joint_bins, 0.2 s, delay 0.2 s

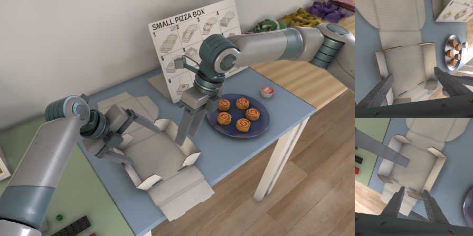R joints 93 21 -83 100 94 -82 67, 591 30 858, 6 27 -96, 23 -94 -25, 50. L joints 82 42 -77 88 113 -73 39, 661 135 824, -5 -61 -79, -4 -79 61, 113. Torso joints 518. Base. Camera 219 349 1421, 56 -43 -71, -60 -80 1

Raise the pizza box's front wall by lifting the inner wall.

132 122 124 141 120 123 121 100 136 119 122 120 122 117 135 255 128 128 128 128
